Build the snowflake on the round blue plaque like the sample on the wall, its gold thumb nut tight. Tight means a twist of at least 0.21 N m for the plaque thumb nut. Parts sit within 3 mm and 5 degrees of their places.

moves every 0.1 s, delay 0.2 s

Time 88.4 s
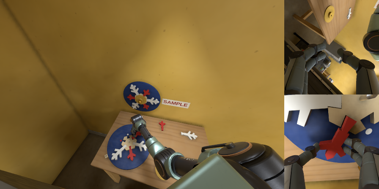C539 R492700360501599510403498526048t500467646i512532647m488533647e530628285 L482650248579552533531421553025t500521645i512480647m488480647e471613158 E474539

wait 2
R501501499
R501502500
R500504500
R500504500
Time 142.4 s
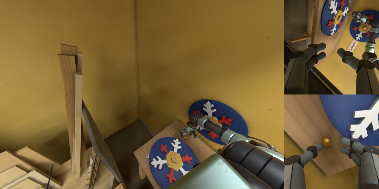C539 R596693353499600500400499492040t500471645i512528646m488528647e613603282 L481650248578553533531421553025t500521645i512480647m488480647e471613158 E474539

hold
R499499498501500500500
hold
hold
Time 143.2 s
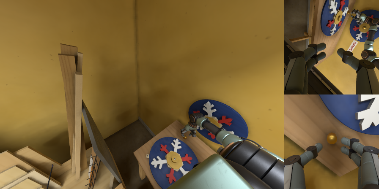C539 R598697356500600500400500507040t500471645i512528646m488528647e609606284 L481650248578553533531421553025t500521645i512480647m488480647e471613158 E474539

R499516499500517500500
R499519499500508499500t500503500i500497500m500497500
R499517500t500502500i500499500m500498500
R499513499500501500500t500506499i500496499m500495499
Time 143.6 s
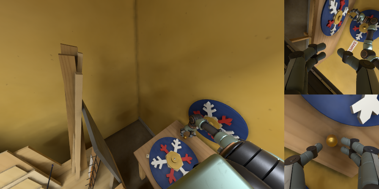C539 R598701356500600500405500532040t500471645i512528646m488528647e606610284 L481650249578553533531421553025t500521645i512480647m488480647e471613158 E474539

R499506499t500505500i500494500m500494500
Rt500510501i500489501m500489501
Rt500509501i500490501m500491501
Rt500503499i500499499m500498499
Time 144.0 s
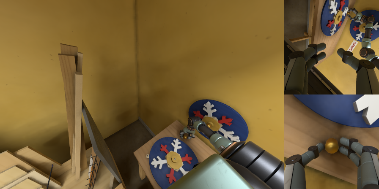C539 R598707355500600500406500535032t500476644i512525646m488524646e602613284 L482650248578553533531421553025t500521645i512480647m488480647e471613158 E474539

Rt500506497i500497498m500496497
Rt500512494i500493496m500491495
Rt500511495
Rt500513496i500490497m500488497
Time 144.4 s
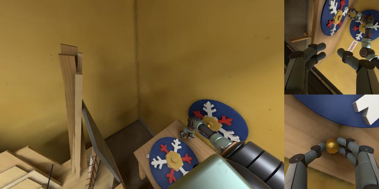C539 R598707355500600500406500534023t500480645i512520646m488520647e602613284 L481650249578553533531421553025t500521645i512480647m488480647e471613158 E474539

R499491499
R499483499500499500500t500512496
R497473496500494500500
R493467490500487500500
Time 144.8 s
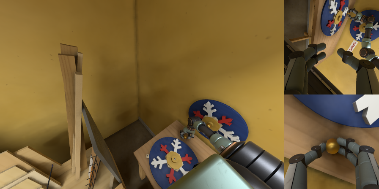C539 R598706355500600500406500534020t500481645i512519646m488519646e602613284 L481650248578553533531421553025t500521645i512480647m488480647e471613158 E474539

R485467481500473500500
R477472473500460500500
R472482467500451500500
R471492466500449500500
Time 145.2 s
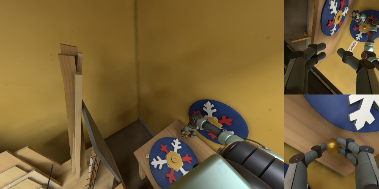C539 R595694352500600500401500514020t500481645i512519646m488519647e612603281 L481650248578553533531421553025t500521645i512480647m488480647e471613158 E474539

R471498466499448500500
R471499466499448500500
R471499466500447500500
R470499465500447500500
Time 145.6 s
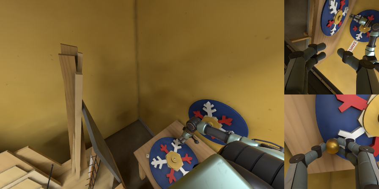C538 R585690340500600501413501451020t500481645i512519646m488519647e619597276 L481650249578553533531421553025t500521645i512480647m488480647e471613158 E474539

R470499465500447500500
R471499466499449500500
R473500469499452500500
R477501473500458500500
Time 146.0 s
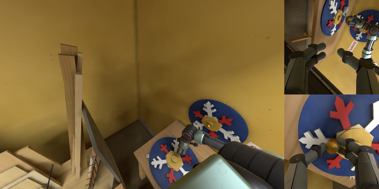C539 R570690323500600501482501402020t500481645i512519646m488519647e617601266 L481650248578553533531421553025t500521645i512480647m488480647e471613158 E474539

R484501482500471500500
R491501490499484500500
R496501496
R499500499500498500500
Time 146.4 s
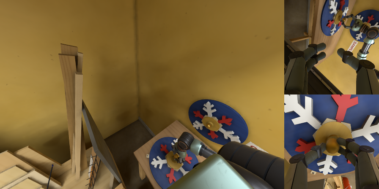C538 R561691312500600500540500408020t500481645i512519646m488519647e611609255 L482650249578553533531421553025t500521645i512480647m488480647e471613159 E474539

hold
hold
hold
R499501499
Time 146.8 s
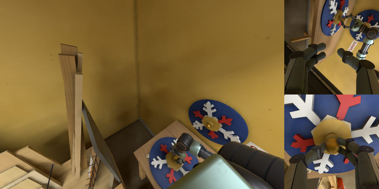C539 R560691311500600500546500411020t500481645i512519646m488519647e610610253 L481650249578553533531421553025t500521645i512480647m488480647e471613158 E474539

R499502499
hold
R499501500
R499501500
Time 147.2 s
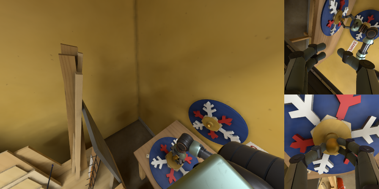C538 R560692311500600500546500411020t500481645i512519646m488519647e610611253 L482650249578553533531421553025t500521645i512480647m488480647e471613159 E474539

R499502500
R499502500
R499502500
R500502500
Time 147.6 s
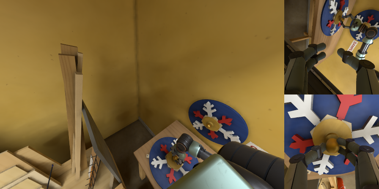C538 R560693311500600500546500411020t500481645i512519646m488519647e609612253 L481650249578553533531421553025t500521645i512480647m488480647e471613159 E474539

R500502500
R499502500
R499501500
hold
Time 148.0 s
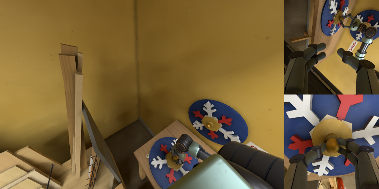C538 R560694311500600500545500411020t500481645i512519646m488519647e608613252 L482650249578553533531421553025t500521645i512480647m488480647e471613159 E474539

hold
R500499500500523500500
R501499500500547500500t500511496i500493498m500489496
R501499500500558500500m500490496
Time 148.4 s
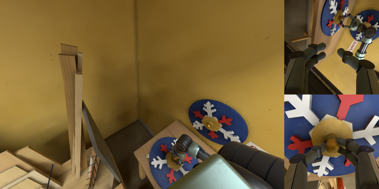C538 R560694311500600500543500410020t500481645i512519646m488519647e607613252 L482650249578553533531421553025t500521645i512480647m488480647e471613159 E474539

R501499500500558500500
R501499499500559500500t500510496
R500499499500558500500i500493498
R500499499500557500500
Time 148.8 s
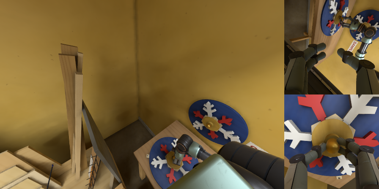C538 R561694311500600500462500407021t500481645i512519646m488519646e608612252 L482650249578553533531421553025t500521645i512480647m488480647e471613159 E474539

R500499499500557500500
R500499499500558500500
R500499499500559500500
R499499499500558500500
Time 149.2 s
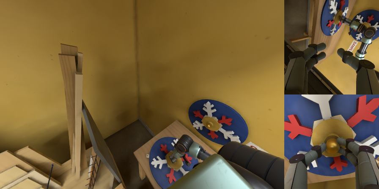C538 R561694311500600500406500467021t500481645i512519646m488519646e608612252 L481650249578553533531421553025t500521645i512480647m488480647e471613159 E474539

R499499499500558500500
R499499500500558500500
R499499500500558500500
R499499500500558500500
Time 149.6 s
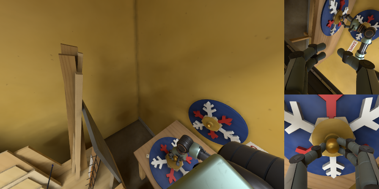C538 R561694310500600500408500540021t500481645i512519646m488519646e608612251 L482650249578553533531421553025t500521645i512480647m488480647e471613159 E474539

R499498500500557500500
R499499500500558500500
R499499500500558500500
R499498500500558500500
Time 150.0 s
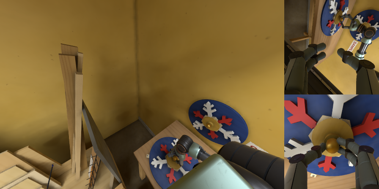C538 R561694310500600500479500598021t500481645i512519646m488519646e608612251 L482650249578553533531421553025t500521645i512480647m488480647e471613159 E474539

R499499500500559500500
R499499501500557500500
R499498501501558500500
R500499501501557500500
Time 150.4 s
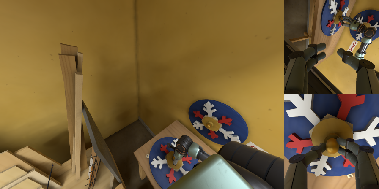C538 R560695310500600500560500580021t500481645i512519646m488519646e607613251 L482650249578553533531421553025t500521645i512480647m488480647e471613159 E474539

R500499501500559500500i500495498m500492497
R500499501500558500500
R500499501500558500500
R500499501500557500500t500510497i500495499m500492498
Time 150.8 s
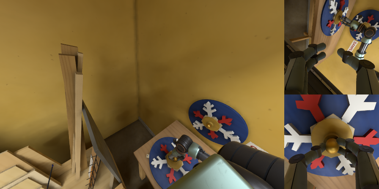C538 R560695311500600500598500519021t500480645i512518646m488518646e607613251 L482650249578553533531421553025t500521645i512480647m488480647e471613159 E474539

R500499501500541500500t500504499i500498500m500496499
R500499500500515500500t500499500i500501500m500501500
R500499500500485500500t500498500i500501500m500501500
R500499499500460500500t500497500i500503500m500503500
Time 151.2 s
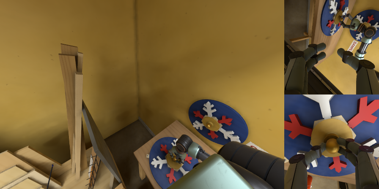C538 R560695311500600500584500446021t500480645i512519646m488519646e607613251 L482650249578553533531421553025t500521645i512480647m488480647e471613159 E474539

R499499499500446500500
R499499499500443500500t500498500
R499499499500443500500m500502500
R500500498500443500500i500502500
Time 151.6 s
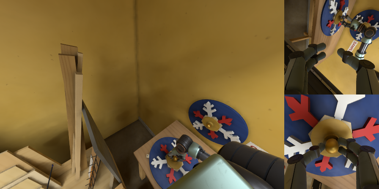C538 R560694311500600500600500500028t500477645i512521646m488522646e607613251 L481650249578553533531421553025t500521645i512480647m488480647e471613159 E474539

R500500499500443500500t500499500
R500499499500442500500t500499500m500501500
R500499499500442500500i500501500
R500499499500442500500m500501500
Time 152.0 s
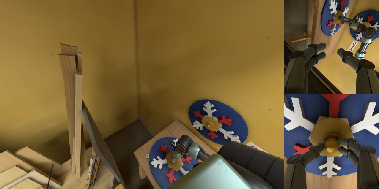C538 R560695310500600500567500575030t500476645i512523646m488523647e608613251 L482650249578553533531421553025t500521645i512480647m488480647e471613159 E474539

R500500500500442500500
R500500500500442500500
R500499500500444500500
R500499500501443500500
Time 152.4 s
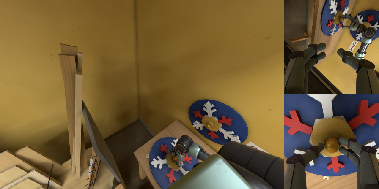C538 R561695310500600500487500599032t500475645i512524646m488524647e608612251 L482650249578553533531421553025t500521645i512480647m488480647e471613159 E474539

R500499500501441500500
R500499500500443499500
R500499500500442499500
R500500501500442500500
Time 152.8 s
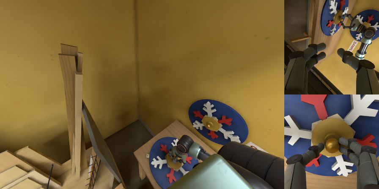C538 R561694310500600501424499565032t500475645i512524646m488524647e609612251 L482650249578553533531421553025t500521645i512480647m488480647e471613159 E474539

R499500501500442500500
R499499501500443499500
R499499500500442499500
R499499500500442500500
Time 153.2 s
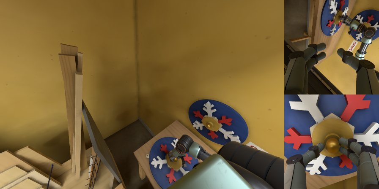C538 R561695311500600500401500487032t500475645i512524646m488524647e608612252 L482650249578553533531421553025t500521645i512480647m488480647e471613159 E474539

R499499500500441500500
R499500500500443500500
R498500500500443500500
R498499500500442500500t500505500i500495500m500495500
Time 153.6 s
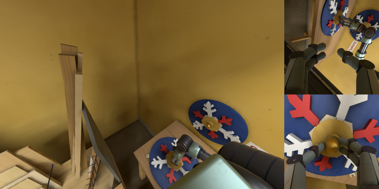C538 R561694311500600500454500411032t500475645i512524646m488524647e608612252 L482650249578553533531421553025t500521645i512480647m488480647e471613159 E474539

R499499500500442499500
R499499500500453500500m500495500
R499499500500476500500i500496500m500495500
Rt500504499i500498499m500497499
